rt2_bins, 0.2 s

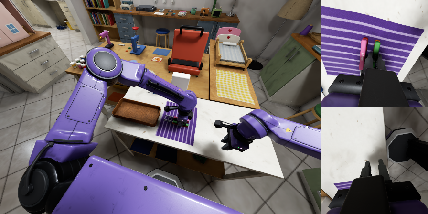R 368 -220 85, 0 0 -100, -100 -2 0, 24. L 451 3 28, 0 0 -100, -100 -3 0, 13. Base. Camera 121 22 597, 57 18 -80, 31 -95 0

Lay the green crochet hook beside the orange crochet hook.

0 128 128 128 128 128 128 190 128 128 128 128 128 128 181 128 128 128
